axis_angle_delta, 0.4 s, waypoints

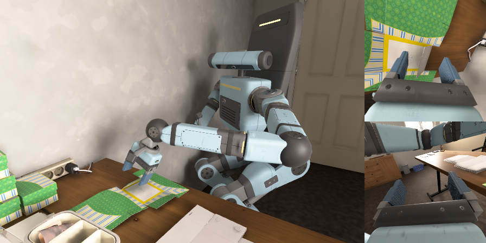R 331 344 110, -34 93 13, 94 34 0, 94. L 671 483 66, 46 -8 -88, 64 -66 39, 71. Camera 646 1165 438, -19 -94 -27, -98 20 -1

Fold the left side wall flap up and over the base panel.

right position: 0.1 0.0 0.0; gripper: 9.3
left position: -4.1 -3.7 5.0; rotation: 0.94 0.30 0.15 15.3; gripper: 9.4
